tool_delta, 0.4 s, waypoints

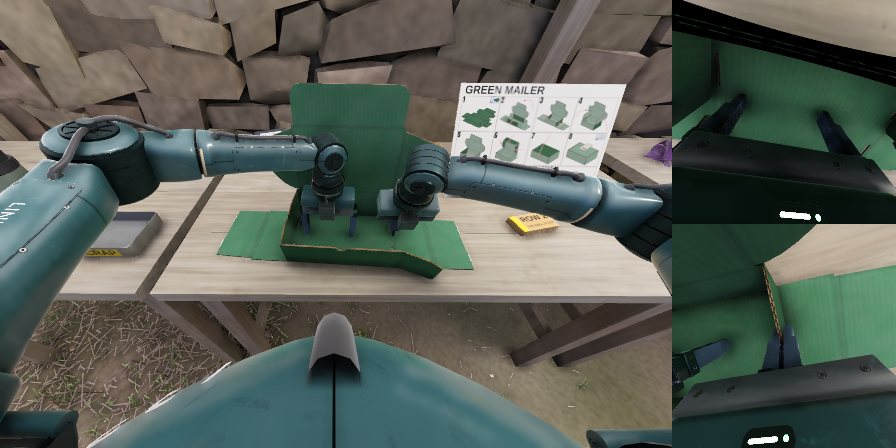R 142 383 372, 2 94 35, 100 -1 -4, 2. L -16 411 382, 0 100 1, 100 0 -8, 100. Base. Head 0 46. Camera 1206, 0 71 70, 100 0 0

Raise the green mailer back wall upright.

R503499501499497499498 L501498518500499499501 B500500500 E499500
